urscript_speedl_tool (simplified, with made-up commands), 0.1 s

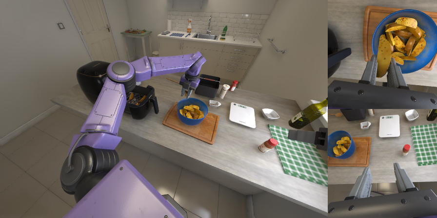R 398 275 154, 18 76 62, 96 0 -28, 50. L 132 423 528, -7 100 7, 84 10 -53, 25. Base. Head 38 46. Camera 645, 0 72 69, 100 0 0

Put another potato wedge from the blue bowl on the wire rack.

right: speedl(in_tool([0.000, 0.000, 0.000, 0.00, 0.00, 0.00]), a=5)
right: rq_move(120)
left: speedl(in_tool([-0.074, -0.075, -0.019, 0.28, 0.55, -0.25]), a=5)
left: rq_move(194)
set_base([0.000, 0.000, 0.00])
set_head([0.00, 0.00])
